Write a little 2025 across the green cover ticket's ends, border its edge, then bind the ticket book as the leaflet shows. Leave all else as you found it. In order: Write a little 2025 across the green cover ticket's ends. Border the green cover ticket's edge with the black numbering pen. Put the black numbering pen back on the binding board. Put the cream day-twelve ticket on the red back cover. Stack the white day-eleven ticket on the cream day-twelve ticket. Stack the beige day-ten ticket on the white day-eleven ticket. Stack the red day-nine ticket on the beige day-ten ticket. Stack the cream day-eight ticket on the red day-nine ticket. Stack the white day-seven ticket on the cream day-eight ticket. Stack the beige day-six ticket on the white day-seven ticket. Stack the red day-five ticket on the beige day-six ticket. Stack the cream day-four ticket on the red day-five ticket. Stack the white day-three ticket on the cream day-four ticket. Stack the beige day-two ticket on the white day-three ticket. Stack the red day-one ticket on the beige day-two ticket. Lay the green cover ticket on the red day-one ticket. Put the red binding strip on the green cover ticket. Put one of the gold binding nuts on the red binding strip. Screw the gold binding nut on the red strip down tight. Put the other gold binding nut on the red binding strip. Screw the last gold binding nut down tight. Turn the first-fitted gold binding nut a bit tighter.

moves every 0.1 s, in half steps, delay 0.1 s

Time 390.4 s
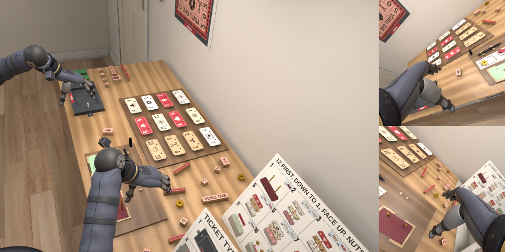C539 R486685394500600500585500552096t515488623i521606624m504606625r487607622l472604602e460675310 L409672488500600500415500448096t515512623i521394624m504394625r487393622l472396602e324664505

hold
R500498500 L500498500
R500490500e500490500 L500490500e500490500
R500480500e500480500 L500480500e500480500
R500472500e500472500 L500472500e500472500
R500466500e500466500 L499466498e500466500
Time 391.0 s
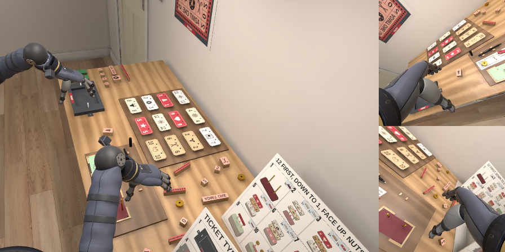C539 R486682394500600500585500552096t515488623i521606624m504606625r487607622l472604602e460671310 L409669488500600500415500448096t515512623i521394624m504394625r487393622l472396602e324660505

R498458501e500460500 L499458498e500460500
R497450499e501454502 L500452500e502456499
R499446498e501452502 L500448500e503452501
R500450500e501454502 L500450500e502454499
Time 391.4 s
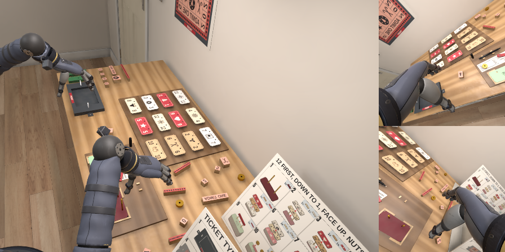C539 R486672394500600500585500552096t515488623i521606624m504606625r487607622l472604602e460661311 L409659488500600500415500448096t515512623i521394624m504394625r487393622l472396602e325650505

R500454500e501454502 L500452500e500456500
R500456500e500456500 L500456500e500456500
R500458500e499456498 L500458500e498456501
R500458500e499456498 L500458500e498456501
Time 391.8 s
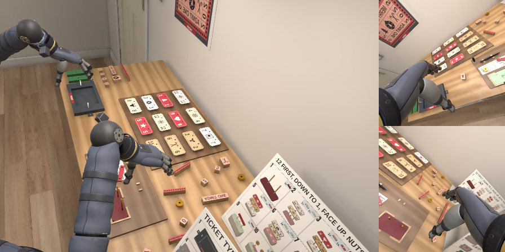C539 R486662394500600500585500552096t515488623i521606624m504606625r487607622l472604602e460651311 L409649488500600500415500448096t515512623i521394624m504394625r487393622l472396602e325640505

R500456500e500456500 L498456501e498456501
R500456500e500458500 L498456501e500458500
R500458500e500458500 L500458500e500458500
R499458498e499458498 L502458499e500458500
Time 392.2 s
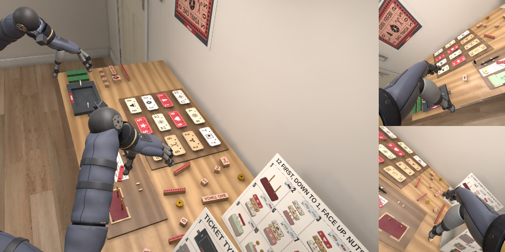C539 R486652394500600500585500552096t515488623i521606624m504606625r487607622l472604602e460642311 L409639488500600500415500448096t515512623i521394624m504394625r487393622l472396602e325631505

R499458498e499456498 L499456498e500456500
R500456500e500456500 L499456498e500456500
R500456500e500456500 L500456500e500456500
R500456500e500456500 L500456500e500456500
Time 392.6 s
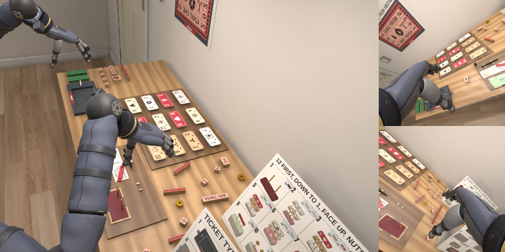C539 R486643394500600500585500552096t515488623i521606624m504606625r487607622l472604602e460632311 L409630488500600500415500448096t515512623i521394624m504394625r487393622l472396602e325621505

R500454500e500456500 L500454500e500456500
R500454500e500456500 L500454500e500456500
R500456500e500456500 L500456500e500456500
R500458500e500458500 L500458500e498456501
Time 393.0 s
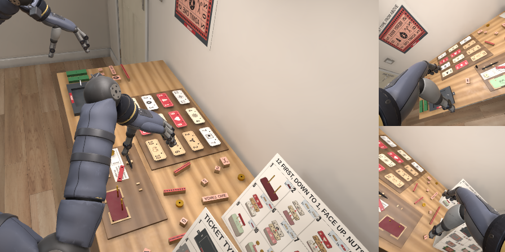C539 R486633394500600500585500552096t515488623i521606624m504606625r487607622l472604602e460622311 L409620488500600500415500448096t515512623i521394624m504394625r487393622l472396602e325611505

R500458500e500458500 L498458501e498458501
R500458500e500458500 L498458501e500458500
R500458500e500458500 L500458500e500460500
R499464498e499460498 L500464500e498460501
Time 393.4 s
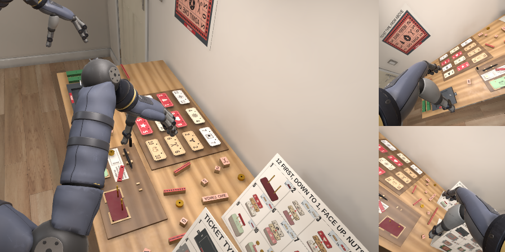C539 R486623394500600500585500552096t515488623i521606624m504606625r487607622l472604602e460613311 L409611488500600500415500448096t515512623i521394624m504394625r487393622l472396602e325602505

R499472498e499466496 L499472498e496464499
R500480500e499476496 L499480498e496474499
R500488500 L500490500
hold
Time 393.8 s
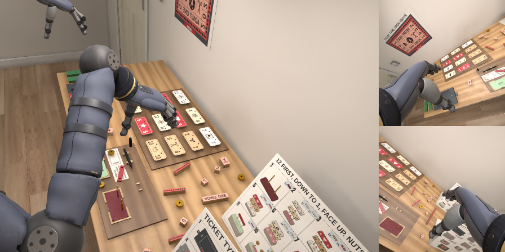C539 R486618394500600500585500552096t515488623i521606624m504606625r487607622l472604602e460608310 L409605488500600500415500448096t515512623i521394624m504394625r487393622l472396602e324597505

hold
hold
hold
hold
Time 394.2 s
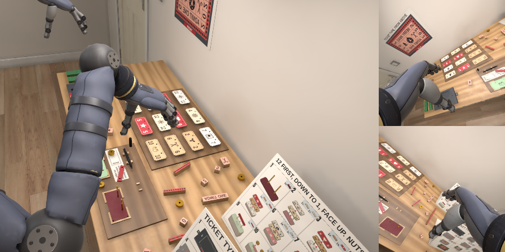C539 R486618394500600500585500552096t515488623i521606624m504606625r487607622l472604602e460608310 L409605488500600500415500448096t515512623i521394624m504394625r487393622l472396602e324597505

B500500502
L500498500 B500500509
B500500519
B500500530
R498498505 L497500503 B500500539
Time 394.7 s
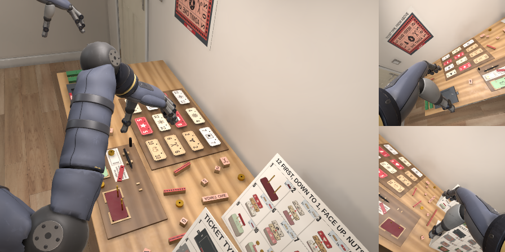C539 R485618399500600500583500555096t515488623i521606624m504606625r487607622l472604602e463608317 L405605491500600500417500445096t515512623i521394624m504394625r487393622l472396602e317597504

B500500547
R497500503 L496500501 B500500554
R498500501 B500500561
B500500568
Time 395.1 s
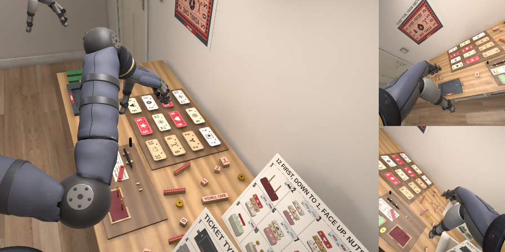C539 R478618422500600500574500567096t515488623i521606624m504606625r487607622l472604602e469608338 L384605500500600500426500433096t515512623i521394624m504394625r487393622l472396602e295597499

R498498501 B500500573
L496500501 B500500576
B500500578
B500500580
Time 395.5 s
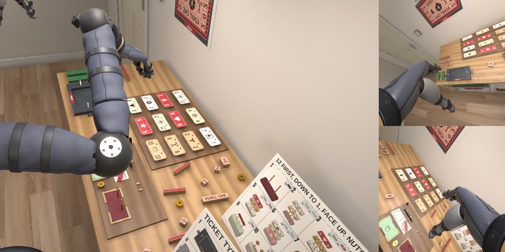C539 R462618452500600500557500582096t515488623i521606624m504606625r487607622l472604602e471608369 L353605508500600500443500418096t515512623i521394624m504394625r487393622l472396602e265597486

B500500580
B500500578
B500500575
B500500572
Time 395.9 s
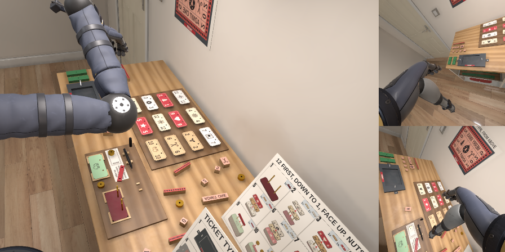C539 R437618480500600500536500593096t515488623i521606624m504606625r487607622l472604602e467608401 L318605507500600500464500407096t515512623i521394624m504394625r487393622l472396602e238597466

B500500567
B500500561
L502498499 B500500554
B500500546
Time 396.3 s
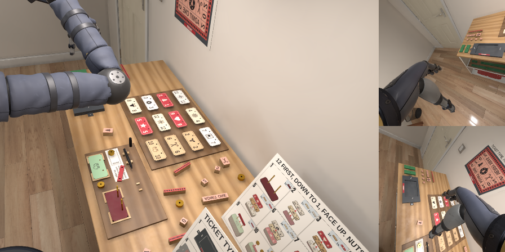C539 R412618498500600500517500599096t515488623i521606624m504606625r487607622l472604602e457608425 L291605501500600500483500401096t515512623i521394624m504394625r487393622l472396602e221597445

R504500499 B500500537
L504500499 B500500527
B500500518
R504500499 L504500501
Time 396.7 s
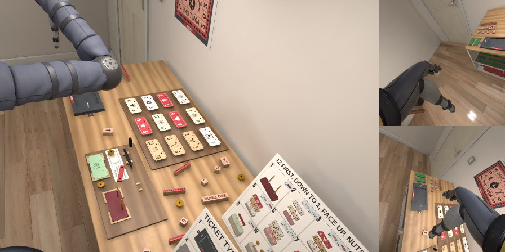C539 R398618505500600500506500600096t515488623i521606624m504606625r487607622l472604602e452608436 L277605495500600500494500400096t515512623i521394624m504394625r487393622l472396602e215597435

B505500502
B515500499
R501502504 B527500499
B538500500
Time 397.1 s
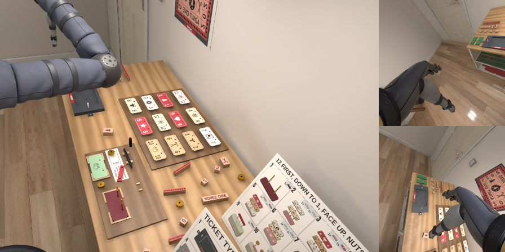C539 R398617508500600501506499600096t515488623i521606624m504606625r487607622l472604602e452608442 L277604498500600500494500400096t515512623i521394624m504394625r487393622l472396602e215597441

B548500500
B555500500
L501500504 B560500500
B563500500
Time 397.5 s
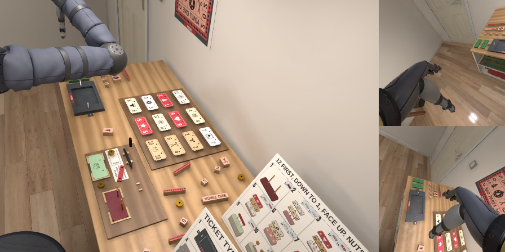C539 R399618531500600500506500600096t515488623i521606624m504606625r487607622l472604602e453608465 L278605521500600500494500400096t515512623i521394624m504394625r487393622l472396602e216597464

B563500500
B561500500
B556500500
B549500500
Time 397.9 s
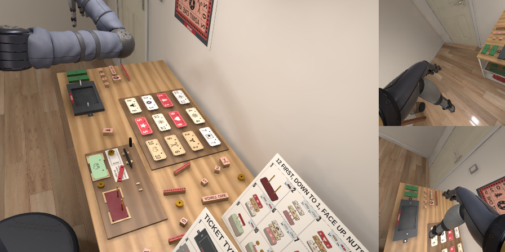C539 R401618558500600500506500600096t515488623i521606624m504606625r487607622l472604602e455608492 L279605549500600500494500400096t515512623i521394624m504394625r487393622l472396602e218597491

B539500501
B528500501
B516500500
hold
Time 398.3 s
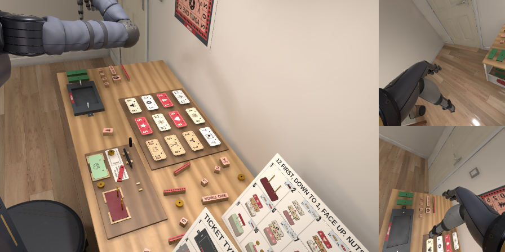C539 R401618574500600500505500600096t515488623i521606624m504606625r487607622l472604602e455608505 L280605565500600499495499400096t515512623i521394624m504394625r487393622l472396602e218597504

B500500496
B500500490
B500500483
B500500478
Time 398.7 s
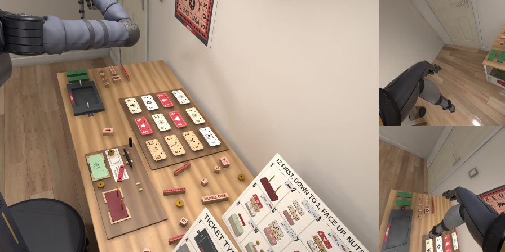C539 R404617572500600500507500600096t515488623i521606624m504606625r487607622l472604602e457608502 L282605565500600500493500400096t515512623i521394624m504394625r487393622l472396602e220597507

B500500473
R504500499 L502500499 B500500467
B500500462
B500500457
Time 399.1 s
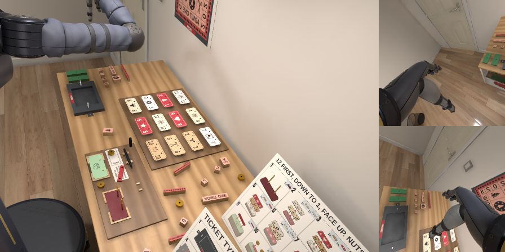C539 R416618567500600500516500599096t515488623i521606624m504606625r487607622l472604602e464608490 L294605570500600500484500401096t515512623i521394624m504394625r487393622l472396602e228597518

B500500452
L503500501 B500500447
B500500443
R501500497 B500500439
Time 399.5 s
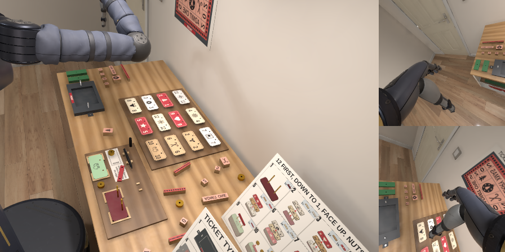C539 R435618554500600500531500595096t515488623i521606624m504606625r487607622l472604602e471608470 L316605576500600500469500405096t515512623i521394624m504394625r487393622l472396602e243597535

L501498497 B500500435
B500500431
B500500428
B500500425
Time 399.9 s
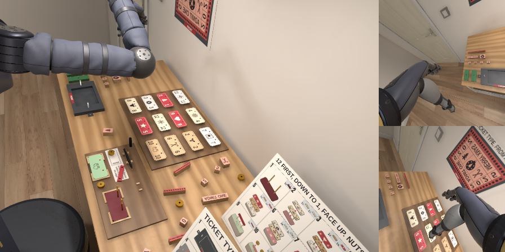C539 R458618532500600500550500587096t515488623i521606624m504606625r487607622l472604602e475608442 L345605577500600500451500413096t515512623i521394624m504394625r487393622l472396602e266597553

B500500423
B500500420
B500500418
L501500497 B500500417
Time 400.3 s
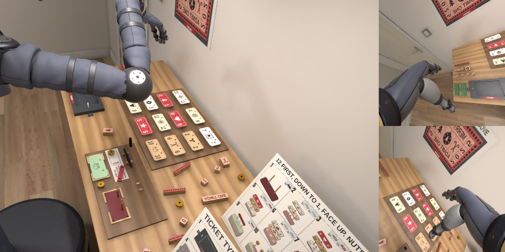C539 R477618501500600500569500573096t515488623i521606624m504606625r487607622l472604602e473608409 L379605572500600500431500427096t515512623i521394624m504394625r487393622l472396602e297597568

R499498498 B500500416
L500500500 B500500415
B500500414
R499500498 B500500414
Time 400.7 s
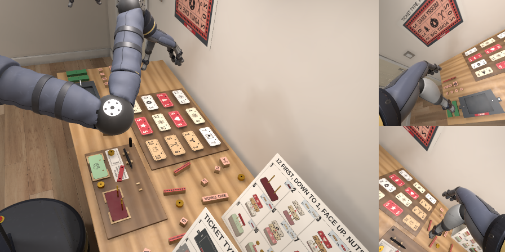C539 R490618464500600500585500553096t515488623i521606624m504606625r487607622l472604602e462608376 L413605558500600500415500447096t515512623i521394624m504394625r487393622l472396602e333597574

B500500415
B500500416
B500500417
B500500419
